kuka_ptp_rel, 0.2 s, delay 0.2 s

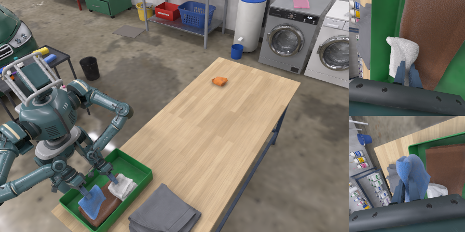R joints 84 50 -79 117 -122 83 -24, 518 -188 241, 58 1 -82, -82 -1 -58, 11. L joints 87 9 -120 107 35 -76 28, 463 -1 65, 67 -1 -74, -74 0 -67, 10. Torso joints 414. Base. Camera 1252 -417 1350, -45 57 -69, 81 58 -4

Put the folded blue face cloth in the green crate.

R: GRIP(5.9)
L: PTP_REL {A1 0.11, A2 0.11, A3 -0.08, A4 0.83, A5 1.87, A6 0.84, A7 0.30}
L: GRIP(6.3)
